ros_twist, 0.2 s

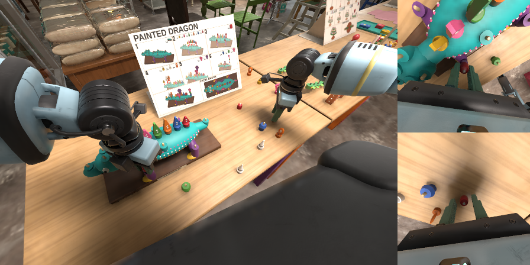R 474 -475 28, 0 0 -100, 75 -66 0, 36. L 411 33 97, 0 -1 -100, -68 -73 1, 19. Base. Camera 198 -29 475, 56 -24 -80, -39 -92 0

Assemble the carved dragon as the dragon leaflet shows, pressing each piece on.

right_twist: {linear: {x: -0.001, y: -0.001, z: -0.047}, angular: {x: 0.00, y: 0.00, z: 0.00}}
right_gripper: {position: 0.036}
left_twist: {linear: {x: 0.000, y: -0.001, z: -0.050}, angular: {x: 0.00, y: 0.00, z: 0.00}}
left_gripper: {position: 0.000}
cmd_vel: {linear: {x: 0.000, y: 0.000}, angular: {z: 0.00}}
